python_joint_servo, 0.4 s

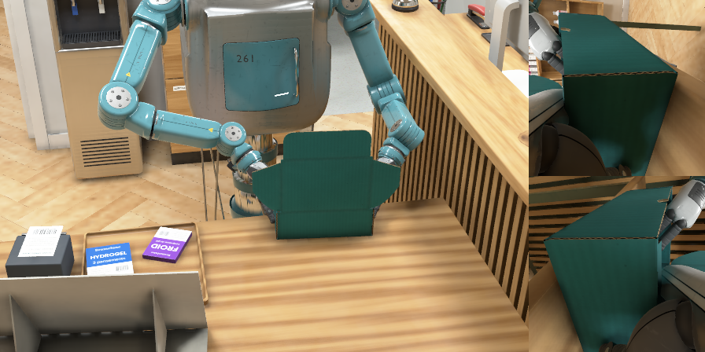R joints 62 31 -99 107 -1 -43 18, 472 -25 834, 67 -9 -74, 15 99 2, 4, tips 13 38 123, 20 56 124, 5 58 123. L joints 9 22 -6 101 64 -60 -106, 492 197 829, 69 -7 -72, 7 100 -4, 3, tips 11 -41 122, 20 -59 124, 4 -60 124. Torso joints 329. Base. Camera 2027 -305 1913, -84 14 -52, 17 99 -1
right.servo_j([1.089, 0.544, -1.725, 1.864, -0.009, -0.759, 0.307])
right.gripper.move(0.004)
right.move_thumb(0.013, 0.038, 0.123)
right.move_index(0.020, 0.056, 0.124)
right.move_middle(0.005, 0.058, 0.123)
left.servo_j([0.156, 0.391, -0.106, 1.762, 1.110, -1.042, -1.857])
left.gripper.move(0.003)
left.move_thumb(0.011, -0.041, 0.122)
left.move_index(0.020, -0.059, 0.124)
left.move_middle(0.004, -0.060, 0.124)
torso.move(0.329)
base.move(0.000, 0.000, 0.000)

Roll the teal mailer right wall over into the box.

right.servo_j([1.073, 0.542, -1.714, 1.851, -0.029, -0.748, 0.306])
right.gripper.move(0.000)
right.move_thumb(0.019, 0.064, 0.111)
right.move_index(0.020, 0.044, 0.117)
right.move_middle(0.005, 0.053, 0.121)
left.servo_j([0.163, 0.391, -0.108, 1.753, 1.111, -1.040, -1.862])
left.gripper.move(0.000)
left.move_thumb(0.019, -0.064, 0.110)
left.move_index(0.020, -0.043, 0.117)
left.move_middle(0.005, -0.052, 0.121)
torso.move(0.328)
